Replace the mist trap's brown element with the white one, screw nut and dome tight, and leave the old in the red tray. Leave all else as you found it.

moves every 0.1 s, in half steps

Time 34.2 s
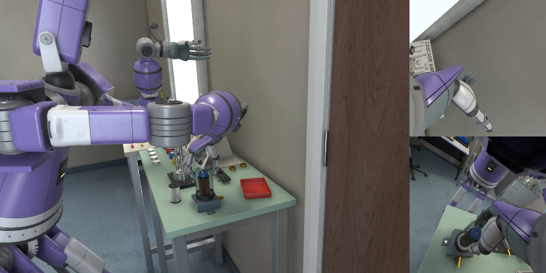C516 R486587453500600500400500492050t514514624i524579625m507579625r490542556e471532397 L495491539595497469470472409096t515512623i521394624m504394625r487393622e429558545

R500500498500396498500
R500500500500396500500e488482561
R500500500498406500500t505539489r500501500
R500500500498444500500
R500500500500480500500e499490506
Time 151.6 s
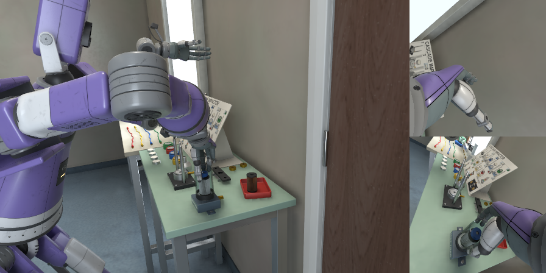C516 R486586453500600499528501596061t515508624i524584625m506585626r490540566e466510362 L495491539595497469470472409096t515512623i521394624m504394625r487393622e428558546

R502502500500432500500e507602487
R500500498500420500500e510610510
R498500498500408500500
R500500502500400500500
R500500502500396500500
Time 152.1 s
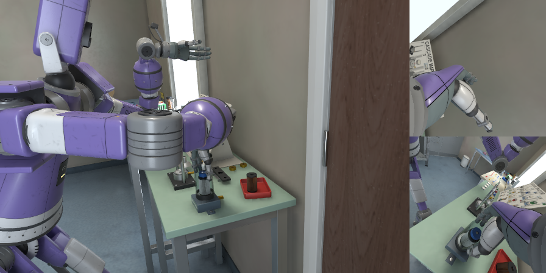C516 R486586453500600500449500586061t515508624i524584625m506585626r490540566e469532369 L495491539595497469470472409096t515512623i521394624m504394625r487393622e428558546

R500500502500394500500e518508600
R500502500498394498500
R502502500498394498500e506482610
R502500502498390498500
R502498500499390496500e494478599
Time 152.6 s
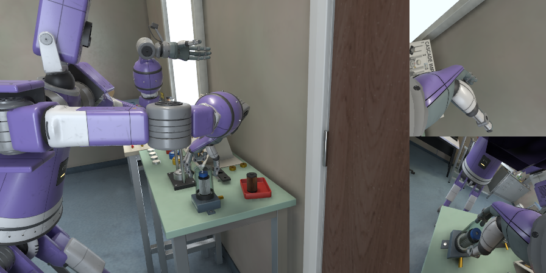C516 R486586453499600502400499504061t515508624i524584625m506585626r490540566e472531396 L495491539595497469470472409096t515512623i521394624m504394625r487393622e428558546

R500502500497392495500
R502500498497394495500
R502500500497408497500e489480547
R502498498497448497500
R502498498
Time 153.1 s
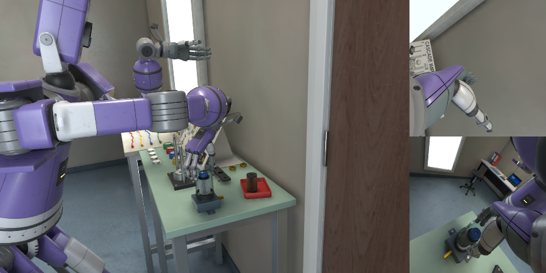C516 R486586453499600500428500430061t515508624i524584625m506585626r490540566e469528410 L495491539595497469470472409096t515512623i521394624m504394625r487393622e428558546

hold
hold
Rt500504500i500496500m500495500
R502500500500502500500t500510500i500490500m500490500
Rt500512500i500489500m500489500
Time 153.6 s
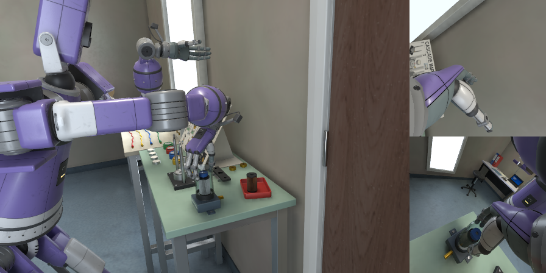C516 R486586453500600500428500430053t515512625i524580626m506580626r490540566e469527410 L495491539595497469470472409096t515512623i521394624m504394625r487393622e428558546

R500500500500504500500i500497500m500496499r500500499
R500500500500514500500t502524496i499491499m500490497r500500497
R500502500500530500500t504538490i498484497m500483494
R500502500500562500500t504538489i498482496r500500497
R500500500500592500500t504540488i498479496m500479494r500500497e509512451
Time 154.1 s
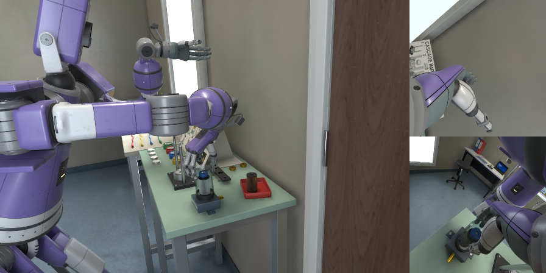C516 R486586453500600500409500459050t515514624i525579625m506579625r490541562e470529408 L495491539595497469470472409096t515512623i521394624m504394625r487393622e428558546

R500500500500606500500
R500500500500606500500i497479496r500500497e510510412
R500500500502606500500
R500500498502606500500r500501497e498504389
R500500498502606500500
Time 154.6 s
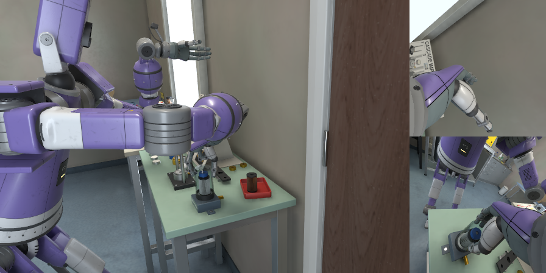C516 R486586453500600500415500553050t514514625i525579625m507580625r490541558e472532384 L495491539595497469469472409096t515512623i521394624m504394625r487393622e428558546

R500500500500606500500
R500500500500608500500t505539488r500501498e480480405
R500500500500604500500
R500500500502592500500e482446443
R500500500502578498500
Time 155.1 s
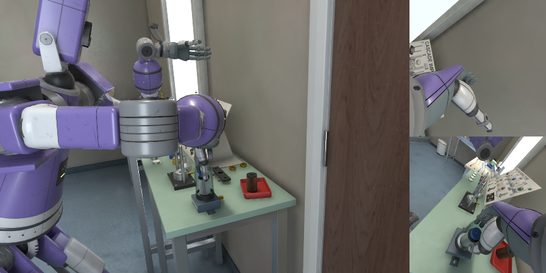C516 R486586453500600500490500600050t515514625i525579625m507579625r490542556e468525362 L495491539595497469469472409096t515512623i521394624m504394625r487393622e428558546

R500500500500572498500
R498500500500570500500
R498502500500568502500e497492495
R498502500500568502500e500536490
R498502500500578502500
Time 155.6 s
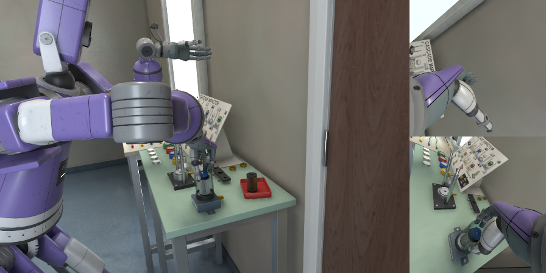C516 R486587453500600500552500585050t514515624i525579625m506580625r490542556e466518359 L495491539595497469470472409096t515512623i521394624m504394625r487393622e428558546

R500500500500590500500
R500500500500598500500
R500500500500606500500e523520571
R500500500498608500500
R500500502498608500500e519520597
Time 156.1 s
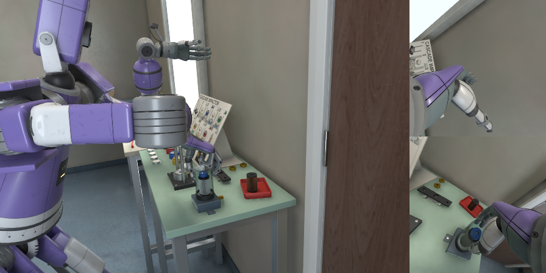C516 R486587453500600501600500510050t515514624i524579625m506579625r490542556e471525373 L495491539595497469470472409096t515512623i521394624m504394625r487393622e428558546

R500500500498610500500t506540488r500501500e513518605
R500500500498606502500e506486602
R500500500498578502500e501470578
R500500502498538500500
hold
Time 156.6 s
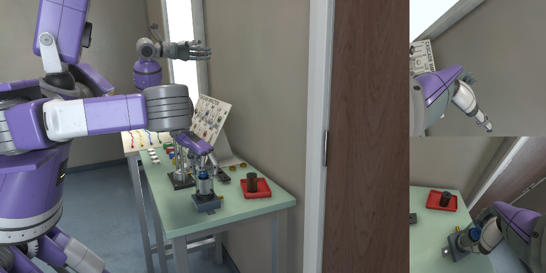C516 R486587453501600501585500447050t515514624i524579625m506579626r490543556e472523393 L495491539595497469470472409096t515512623i521394624m504394625r487393622e428558546

R500500500
Rt505538489i497480496m499480494
Rt502519497i499490499m500490498
Rt499500500i501500500m501500500
Rt500499500i500501500m501501500
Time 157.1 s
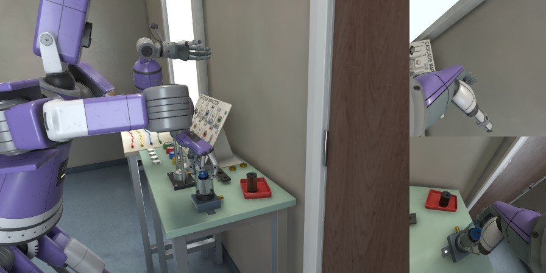C516 R486587453500600500584500446053t515512625i525580626m506580626r490543556e472523394 L495491539595497469470472409096t515512623i521394624m504394625r487393622e428558546

R500500502500498502500t500499500i500502500m500502500
R500500502500490502500t500499500i500502500m500502500
R500500500500480500500t500498500i500503500m500503500
R500500498500454500500t500494500i500506500m500506500r500498504
R500500498500422500500t500497500i499503500m500504500r500497506e497474440
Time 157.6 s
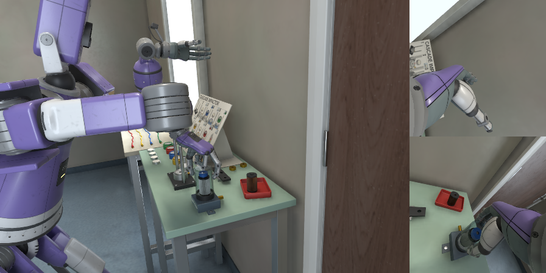C516 R486587453500600500593500462060t515509625i525584626m506585626r490543557e472522390 L495491539595497469470472409096t515512623i521394624m504394625r487393622e428558546

R500500500500402500500t500499500i499500500m500501500r500497507
R498500500500394500500m500498500r500499506e487478405
R498500498500394500500t500501500
R500500498502394500500t500501500e478486417
R500502500502400500500r500500501
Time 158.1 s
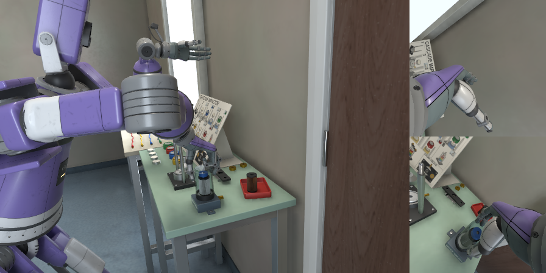C516 R486587453500600499585501553062t515508625i524585626m506585626r490540565e469516367 L495491539595497469469472409096t515512623i521394624m504394625r487393622e428558546

R500500500502410500500t500501500e483474459
R500498500500418502500e489456487
R502498500500428502500
R504498501502440500500
R504498501502442500500
